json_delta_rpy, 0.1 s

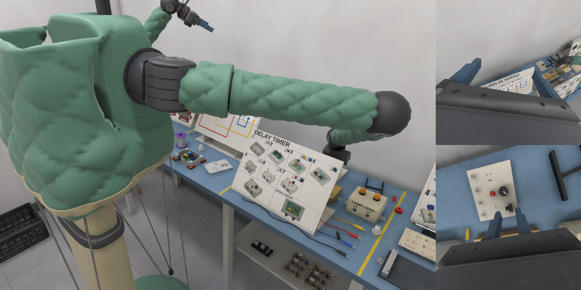R 836 -465 74, 34 0 -94, 0 -100 0, 29. L 728 242 656, 74 -45 -51, -56 -82 -9, 110. Base. Camera -374 -815 840, 65 59 -49, 67 -74 -1

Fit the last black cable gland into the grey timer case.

{"right": {"position": {"x": 0.6, "y": 0.2, "z": -2.9}}}
